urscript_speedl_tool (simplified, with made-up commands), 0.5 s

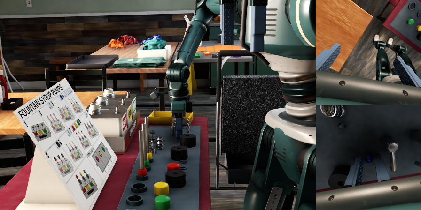R 59 477 1600, 0 100 0, 8 0 100, 24. L 141 89 843, 0 100 0, -26 0 96, 110. Base. Camera 499, -1 23 97, 100 3 0

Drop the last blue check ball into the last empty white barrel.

right: speedl(in_tool([0.001, 0.000, -0.010, 0.00, 0.01, 0.00]), a=5)
right: rq_move(255)
left: speedl(in_tool([0.000, 0.000, 0.000, 0.00, 0.00, 0.00]), a=5)
left: rq_move(0)
set_base([0.000, 0.000, 0.000])
